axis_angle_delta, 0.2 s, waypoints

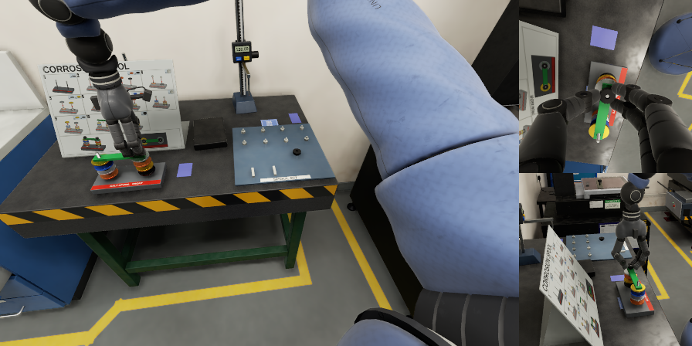R 757 88 127, 0 0 -100, -99 14 0, 16, tips 0 -20 176, 15 19 177, -15 19 177. Base. Camera 132 -34 530, 67 -27 -69, -38 -93 0

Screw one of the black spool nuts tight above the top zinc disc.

position: -0.1 -0.2 -0.2; rotation: 0.00 0.00 -1.00 42.2; gripper: 0.2; thumb: 0.0 0.8 -0.3; index: 0.0 -0.8 -0.2; middle: 0.0 -1.0 -0.3
base: 0.0 0.0 0.0
